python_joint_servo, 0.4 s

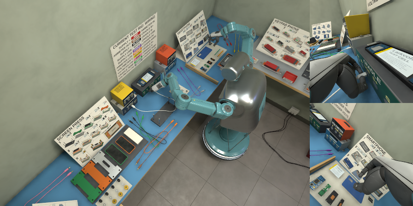R joints 150 72 -80 123 -83 100 -125, 469 -309 221, 0 4 -100, 100 -7 0, 11, tips 15 28 124, 15 65 125, 6 44 75. L joints 127 27 -115 85 -123 84 -29, 747 237 26, 53 -9 -84, -22 -97 -4, 2, tips 16 -34 106, 18 -57 108, 7 -45 62. Torso joints 87. Base. Camera 187 1121 1474, 27 -46 -85, -86 -50 -1
right.servo_j([2.626, 1.264, -1.404, 2.142, -1.456, 1.744, -2.176])
right.gripper.move(0.011)
right.move_thumb(0.015, 0.028, 0.124)
right.move_index(0.015, 0.065, 0.125)
right.move_middle(0.006, 0.044, 0.075)
left.servo_j([2.219, 0.467, -2.008, 1.481, -2.153, 1.462, -0.513])
left.gripper.move(0.002)
left.move_thumb(0.016, -0.034, 0.106)
left.move_index(0.018, -0.057, 0.108)
left.move_middle(0.007, -0.045, 0.062)
torso.move(0.087)
base.move(0.000, 0.000, 0.000)

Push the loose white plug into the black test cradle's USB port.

right.servo_j([2.624, 1.265, -1.406, 2.140, -1.457, 1.742, -2.178])
right.move_index(0.014, 0.065, 0.126)
left.servo_j([2.215, 0.453, -2.004, 1.456, -2.153, 1.452, -0.524])
left.gripper.move(0.000)
left.move_thumb(0.021, -0.054, 0.094)
left.move_index(0.023, -0.038, 0.094)
left.move_middle(0.007, -0.045, 0.063)
